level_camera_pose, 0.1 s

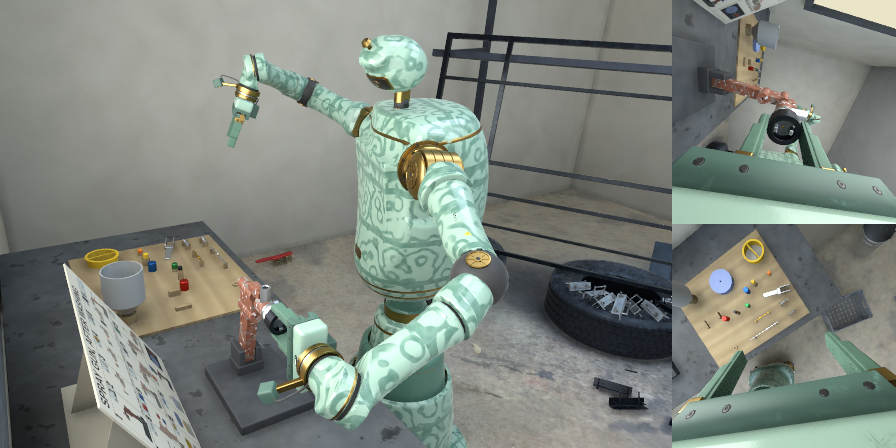R -289 354 1509, -34 94 -7, -19 0 98, 110. L -76 492 764, -52 0 85, 0 -100 0, 41. Base. Camera 708, 2 37 93, 100 -4 0
R428588627466594493481500598110 L481623441448500585500400500041 B500500500

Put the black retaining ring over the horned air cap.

L480623443448500585500400500001
